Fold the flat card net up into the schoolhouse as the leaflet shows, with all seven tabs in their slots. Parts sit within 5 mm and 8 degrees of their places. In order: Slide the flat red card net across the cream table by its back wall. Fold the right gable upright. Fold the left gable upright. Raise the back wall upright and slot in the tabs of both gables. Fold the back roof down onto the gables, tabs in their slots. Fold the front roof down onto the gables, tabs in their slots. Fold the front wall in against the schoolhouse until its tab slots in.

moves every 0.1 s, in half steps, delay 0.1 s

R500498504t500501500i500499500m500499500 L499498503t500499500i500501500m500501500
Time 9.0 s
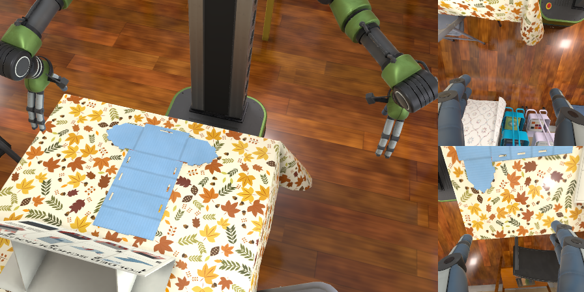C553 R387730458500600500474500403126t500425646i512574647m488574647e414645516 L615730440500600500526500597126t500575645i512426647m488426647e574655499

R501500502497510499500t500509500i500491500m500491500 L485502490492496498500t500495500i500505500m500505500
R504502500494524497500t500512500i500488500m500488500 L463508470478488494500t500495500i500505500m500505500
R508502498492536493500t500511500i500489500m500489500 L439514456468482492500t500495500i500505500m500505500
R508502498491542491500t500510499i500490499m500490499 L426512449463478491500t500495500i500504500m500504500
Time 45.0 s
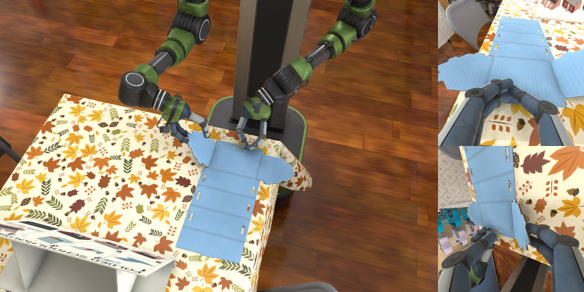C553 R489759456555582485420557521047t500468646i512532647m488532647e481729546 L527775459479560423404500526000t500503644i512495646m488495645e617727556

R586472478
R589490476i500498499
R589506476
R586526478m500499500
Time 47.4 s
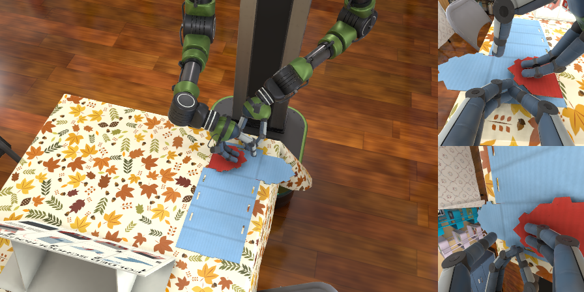C553 R522769447555582485421557521046t500468646i512531646m488531646e487729544 L527775459479560423404500526000t500503644i512495646m488495645e617727556

hold
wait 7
R498496501
R489472504
R477446508
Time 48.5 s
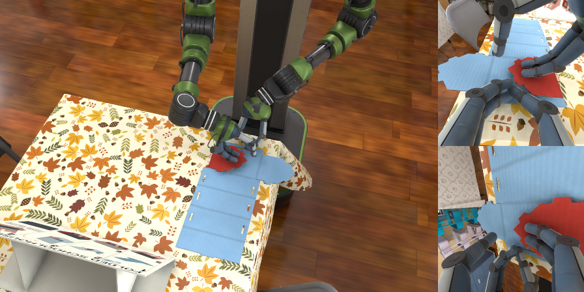C553 R522769447555582485420557521046t500468646i512531646m488531647e487729544 L527775459479560423404500526000t500503644i512495646m488495645e617727556

R461432512
R449432515
R436442517
R429454521501500502500
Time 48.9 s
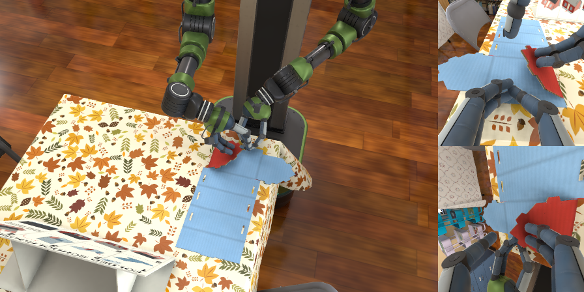C553 R517760448555582485421557521046t500468646i512531646m488531647e486729545 L527775459479560423404500526000t500503644i512495646m488495645e617727556

R429478521505500513500
R433502523507500526500
R435516522510500535500
R439522522511500537500 L500512504
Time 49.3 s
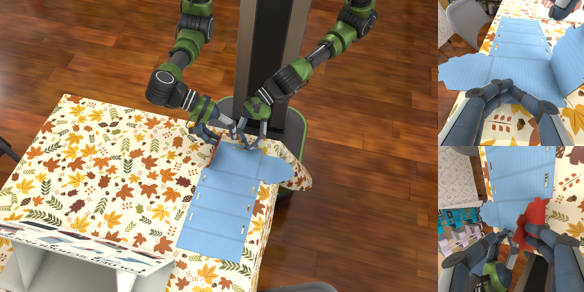C553 R505755452550586486417552522046t500468646i512531646m488531647e485729546 L527775459479560423404500526000t500503644i512495646m488495645e617727556

R448518517509500529500 L500496504
R459510513505500518500 L497482504
R475504509 L497480504
hold
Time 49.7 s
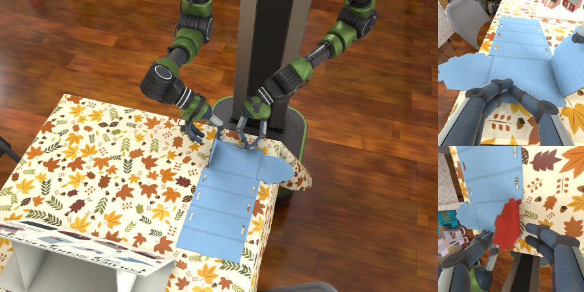C553 R496758455535593491410536525046t500468646i512531646m488531647e484729546 L527774459479561424404500526000t500503644i512495646m488495646e617727556

L499490503
hold
L501498502
hold
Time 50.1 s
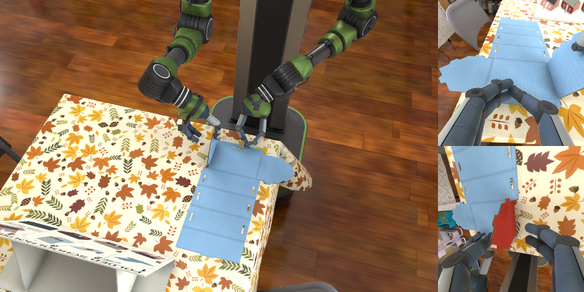C553 R494758455533594491409535525046t500468646i512531646m488531647e484729546 L526772459479562424404500527000t500503644i512495646m488495646e617727556

R507490501t500505500i500496501m500495500 L510488497504500500500t500503501i500499500m500498500
R519470501 L525468487511500499500t500514502i500489501m500488501
R527446503499500503500t500505500i500495500m500494500 L544458476521500497500t500523502i500478501m500484501
R530426509496500505500t500505500i500495500m500494500 L557458466530504501500t500525500i500479500m500478500
